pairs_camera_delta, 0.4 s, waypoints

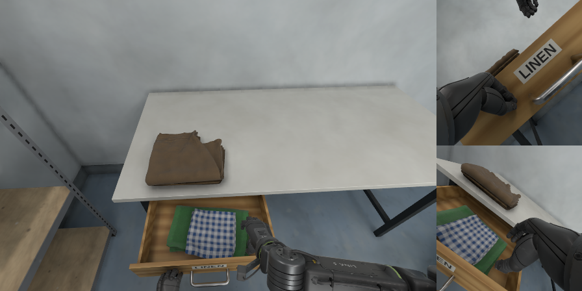R 82 271 576, -15 60 79, -10 -80 59, 49, tips 13 9 105, 18 71 106, 3 70 106, -11 71 102, -23 73 91. L -125 418 635, 6 6 100, -7 100 -6, 0, tips 12 -34 104, 18 -41 105, 4 -39 103, -10 -40 102, -23 -44 92. Base. Head 0 46. Camera 1454, 0 -70 -72

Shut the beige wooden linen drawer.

R: position x=+0 y=+0 z=+1 rotation rx=-0.1 ry=+0.0 rz=+0.0 grip=+1 thumb thumb_x=+0 thumb_y=+0 thumb_z=+0 index index_x=+0 index_y=+0 index_z=+0 middle middle_x=+0 middle_y=+0 middle_z=+0 ring ring_x=+0 ring_y=+0 ring_z=+0 | L: position x=-10 y=-121 z=+119 rotation rx=+6.6 ry=-4.0 rz=-4.9 thumb thumb_x=+0 thumb_y=-5 thumb_z=-2 index index_x=+0 index_y=+1 index_z=-1 middle middle_x=-1 middle_y=-5 middle_z=+2 ring ring_x=+0 ring_y=-2 ring_z=+1 little little_x=+0 little_y=+0 little_z=+0 | base forward=+0 left=+0 turn_left=+0.0
